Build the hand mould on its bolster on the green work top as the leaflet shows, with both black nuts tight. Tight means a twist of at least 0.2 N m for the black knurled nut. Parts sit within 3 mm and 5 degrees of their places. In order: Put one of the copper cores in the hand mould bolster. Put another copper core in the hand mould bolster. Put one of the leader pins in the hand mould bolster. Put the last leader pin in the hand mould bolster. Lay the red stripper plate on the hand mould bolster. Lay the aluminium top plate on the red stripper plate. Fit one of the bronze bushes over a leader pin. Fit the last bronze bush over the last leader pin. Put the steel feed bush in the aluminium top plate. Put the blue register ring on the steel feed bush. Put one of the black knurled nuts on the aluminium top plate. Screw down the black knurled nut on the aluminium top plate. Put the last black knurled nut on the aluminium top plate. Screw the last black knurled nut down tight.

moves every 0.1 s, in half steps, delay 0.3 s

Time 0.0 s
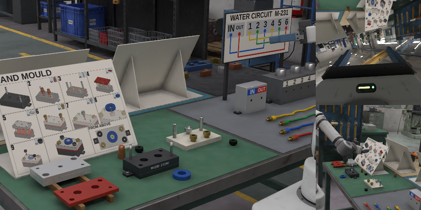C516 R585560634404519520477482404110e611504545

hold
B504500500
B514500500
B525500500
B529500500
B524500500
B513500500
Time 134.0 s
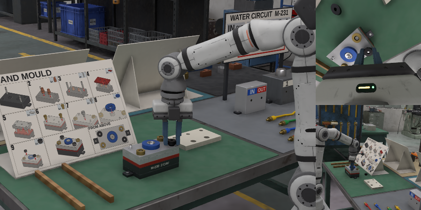C516 R511632600500600500600500507025e590542562

R498498502500502500510
hold
hold
hold
hold
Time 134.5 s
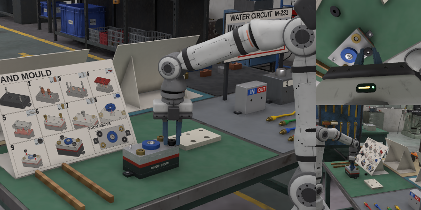C516 R511631600500600500600500506027e590542562

hold
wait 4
R500486500500498500500
R500470500500494500500
R494460506500482500500
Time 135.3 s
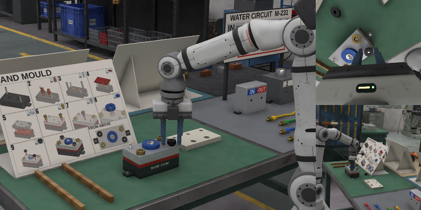C516 R510631601500600500600500505035e590542562

R487462515500470500500
R480476524500466500500
R474488530500464500513
R468498534500464500500
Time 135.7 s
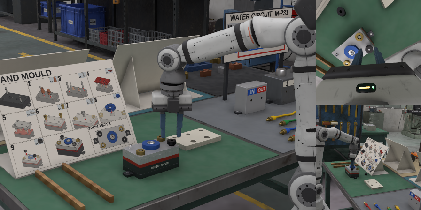C516 R510625602500600500599500515035e591542561

R469504536500464500500
R468508534500462500500
R470510534500462500500
R470514534502464500500
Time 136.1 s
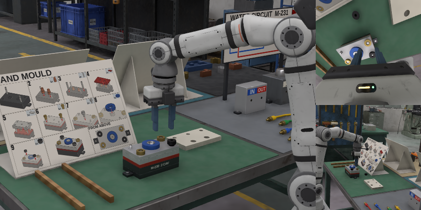C516 R504623608500600500591500541043e585543565

R470514534502464500500
R470516532500464502500
R470518532500464502500
R472522532500464500500
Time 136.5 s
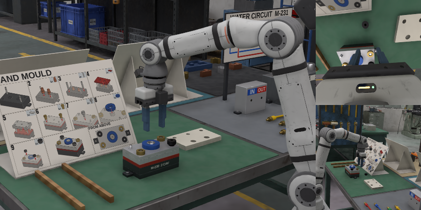C516 R497625616500600500576500565048e577545570

R474526530500464500500
R478532526500464500500
R481534521502462500500
R485538515502464500500
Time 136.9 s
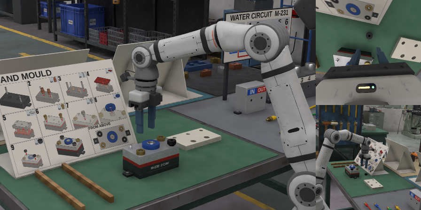C516 R491630623500600500556500583048e570549575

R491540511500466500500
R496532506500474502500
R498522502500484502500
R500510498
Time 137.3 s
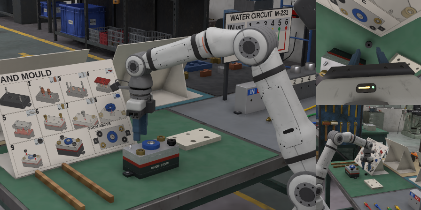C516 R487639627501600500527500596048e563553580

hold
R500500500500500500500
hold
R500502500
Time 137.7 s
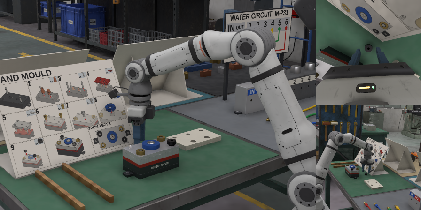C516 R486642627500600500520500598048e562553581

R500514500
R500526500
R500528502
R502522500
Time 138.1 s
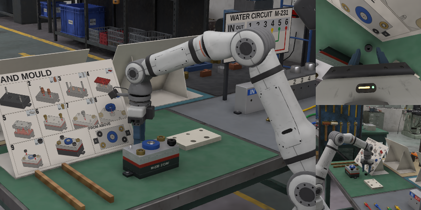C516 R486643627500600500520500598048e562553581

R500512500
hold
R500500500
R500500500500500500460
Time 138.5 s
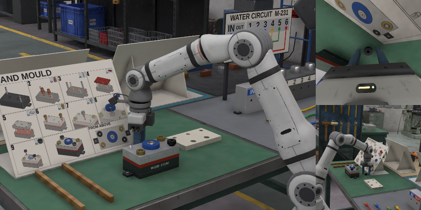C516 R487648627500600500520500598048e561554582

R500500500500500500460
R500498500500500500460
R502498500500500500460
R500500500500500500464
R500500500
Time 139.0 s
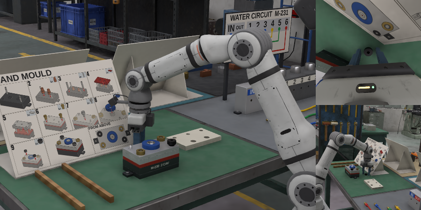C516 R486648627500600500520500598041e560554582

hold
hold
hold
hold
R500490500500496500500
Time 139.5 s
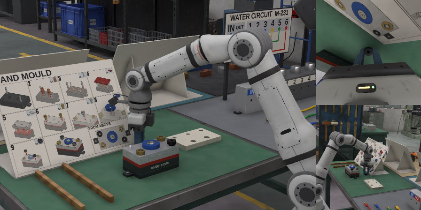C516 R486648627500600500520500598025e560554582

R500478498500488500500
R500466496500478500500
R500460494500470500500
R499458492500466500500
R499458486500464500500
R497462480500462500500
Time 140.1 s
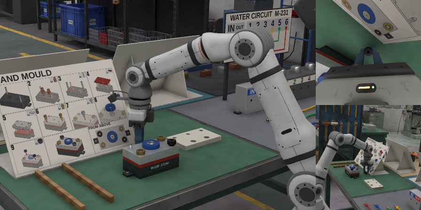C516 R486643627500600500508500600025e562553580

R496464476500462500500
R496466474500464500500
R496468470500464500500
R494474466500464500500
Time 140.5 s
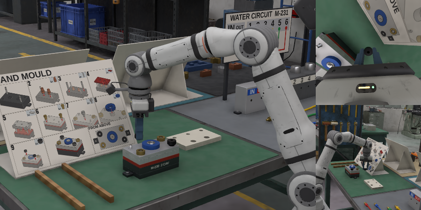C516 R486634624500600500480500598025e565551578

R493478462500464500500
R493480462500464500500
R493484460500464500500
R495484460500464500500
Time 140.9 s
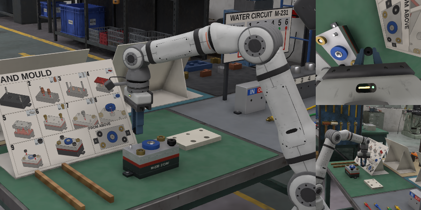C516 R485628617500600500454500589025e566550574

R495484458498464500500
R493486458498464500500
R491490459500462500500
R493492458500462500500
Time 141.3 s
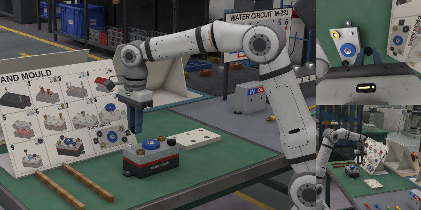C516 R483624608500600500432500573025e568548570

R495494458500464500500
R493504462500466500500
R494514468500468500500
R497520482500474500500
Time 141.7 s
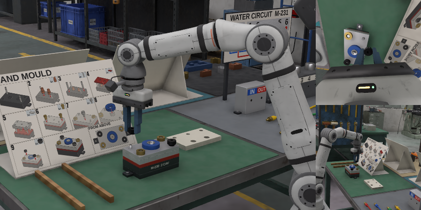C516 R482622599500600500414500551025e569548567

R500518494500484500500
R500510498
hold
hold
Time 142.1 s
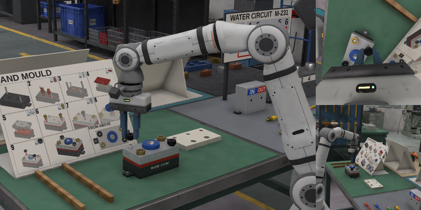C516 R481625593500600500405500531025e568548566

hold
R500504502
R502508502
R502512500
R500512500
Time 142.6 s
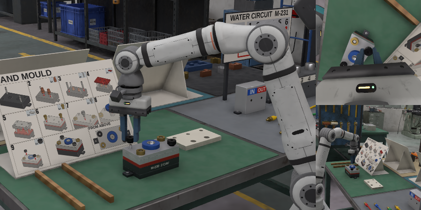C516 R481626593500600500405500530025e568548566

R500512500500498500500
R500512500
hold
R500504502
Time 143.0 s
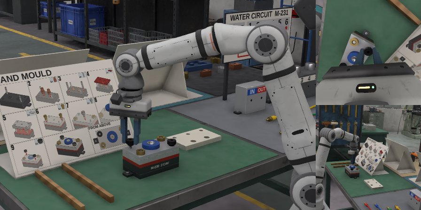C516 R481629593500600500405500530025e568548566

hold
hold
R500504502500546500500
R500504502500592500500
R500504502500608500500
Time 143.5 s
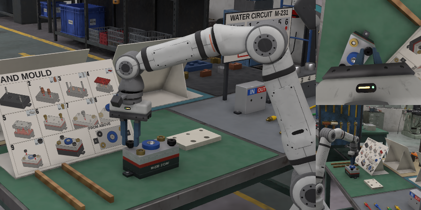C516 R481630593500600500404500529024e568548566

R498504502500608500500
R498504502500610500500
R498502502500610500500
R498502502500610500500
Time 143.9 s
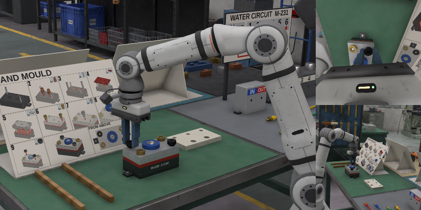C516 R481630593500600500440500580024e568548566

R498502502500610500500
R498502504500610500500
R498502504500610500500
R498502504500610500500
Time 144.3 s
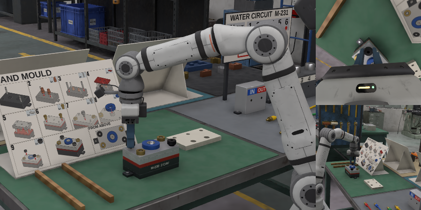C516 R481630593500600500507500600024e568548566

R498502504500610500500
R498502504502610500500
R498502504502610500500
R500502504500608500500
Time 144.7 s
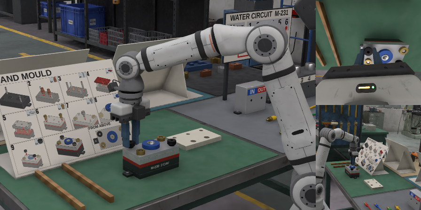C516 R481630593500600500584500554024e568548566

R500502504500608500500
R500502504500610500500
R500502504500610500500
R500502504500610498500
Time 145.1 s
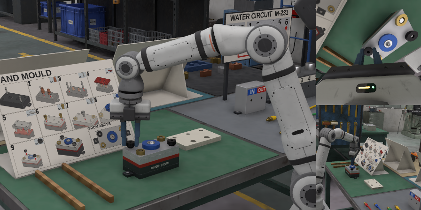C516 R481630593500600499597500477024e568548566

R500502504500610498500
R500502504500610500500
R500502504500602500500
R502502504500564500500
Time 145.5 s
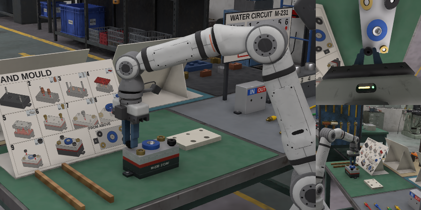C516 R481630593500600500549500413024e568548566

R502502504500524500500
hold
hold
R502502504500500498510
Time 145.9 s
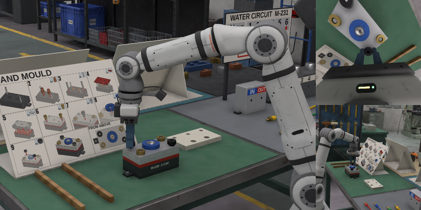C516 R481630593499600500493500400024e568548566

R502502504500500498507
hold
R500500500
R500500498500494500500
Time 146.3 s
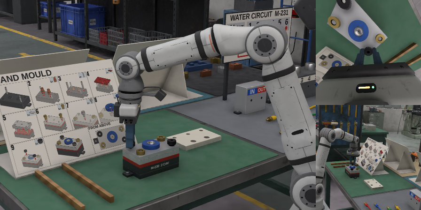C516 R481630593500600500493500400027e568548566

R500500500500456500500
R500498500500414500500
R500498500500394500500
R500500500500390500500
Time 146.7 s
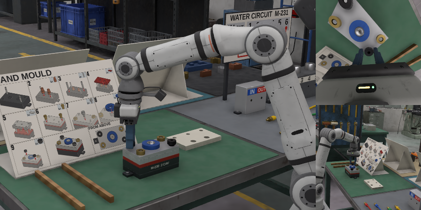C516 R481631593500600500499500400031e567548567

R500500500500392500500
R500500500500392500500
R500500500500390500500
R500500500500390500500
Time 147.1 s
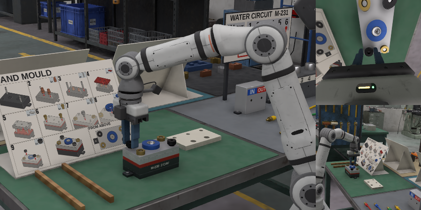C516 R481630593500600500570500428031e567548566

R500500498500392500500
R500500498500392500500
R500500500500390500500
R500500500500390500500
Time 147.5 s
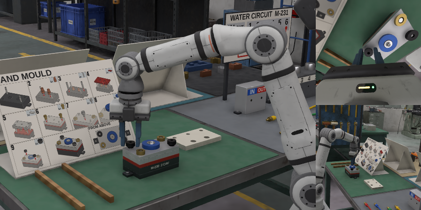C516 R481630593500600500600500502031e567548566

R500500500500392500500
R502498500500392500500
R502498500500392500500
R500500500500392500500
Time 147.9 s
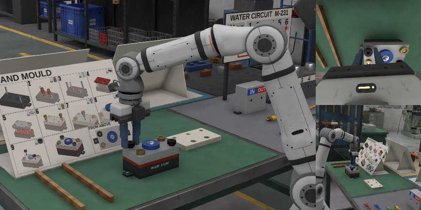C516 R481631593500600500558500581031e568548566

R500500500500390498500
R500500500500390500500
R500500500500392500500
R500500500502392500500
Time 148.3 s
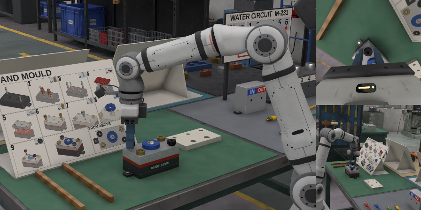C516 R481630593500600500490500600031e568548566

R500500500500390500500
R500500500500390500500
R500500500500392500500
R500500500500392500500
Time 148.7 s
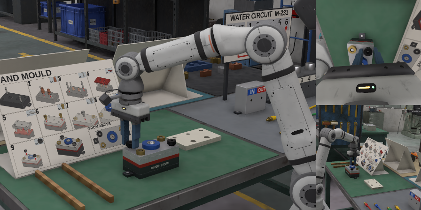C516 R481631593500600500420500560031e567548566

R500498500500392500500
R500500500500392500500
R500500500500390500500
R500500500500398500500
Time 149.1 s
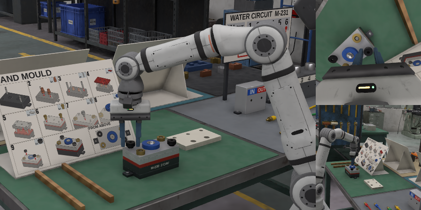C516 R481630593500600500404500473031e567548566

R500500500500436502500
hold
hold
R500500500500500500489
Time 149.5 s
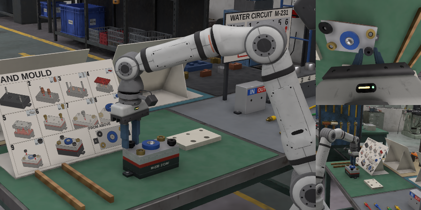C516 R481631593500600500440500420031e567548566

hold
hold
hold
hold
hold
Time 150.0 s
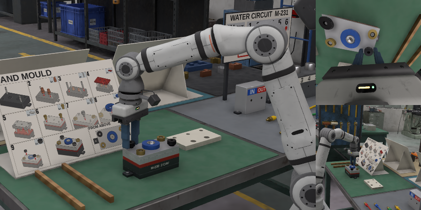C516 R481631593500600500444500417027e568548566

R502498502500508498495
R502498502500546498500
R502498502500588500500
R502498500500606500500
R500498500500610500500
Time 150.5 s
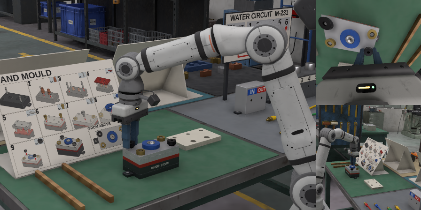C516 R481631593500600500442500419025e568548566

R500498500500610500500
R500498500500608500500
R500498500500608500500
R500498500500610500500
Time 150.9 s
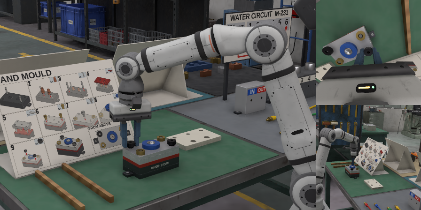C516 R481631593500600500403500478025e568548566

R498498500500610500500
R498498500500608500500
R498498500500608500500
R498498500500610500500
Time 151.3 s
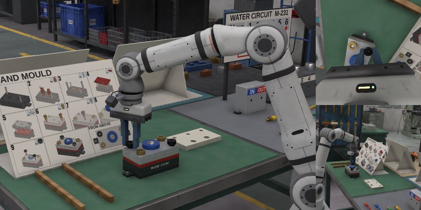C516 R481631593500600500417500556025e568548566

R498498502500610500500
R496498502500610502500
R496498502500608502500
R498498502500608502500
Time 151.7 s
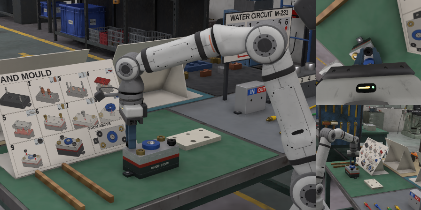C516 R481631593501600500495500600025e567548566

R498498502500610500500
R498498504500610500500
R498498504500608500500
R498498504502608500500
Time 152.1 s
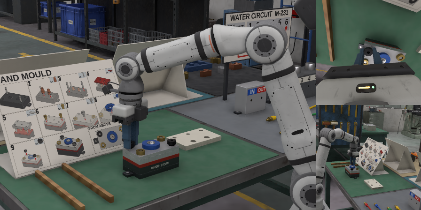C516 R481631593500600500570500572025e567548566

R498498504502610500500
R500498504502610500500
R500498504502610500500
R500498504502610500500
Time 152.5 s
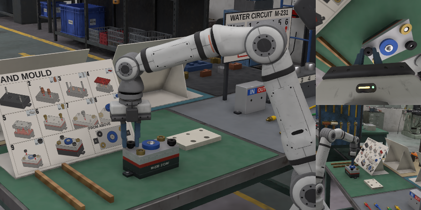C516 R481631593500600500600500498025e567548566

R500496504500608500500
R500496504500608500500
R500496504502610500500
R500496504502602500500
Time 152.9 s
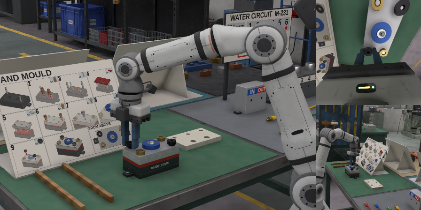C516 R481631593500600500573500432025e567548566

R500496502500562500500
R500496502500522500500
hold
hold
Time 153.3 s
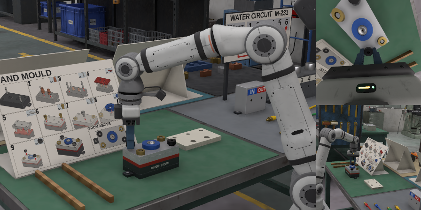C516 R481631593500600500496500400025e567548566

R500496502502500500510
R500496502502500500507
hold
hold
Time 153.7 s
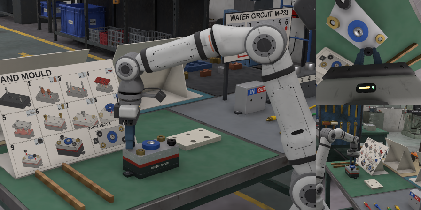C516 R481631593500600500492500400025e567548566

R502500500500492500500
R502500500500454500500
R500500500500412500500
R500500500500394500500
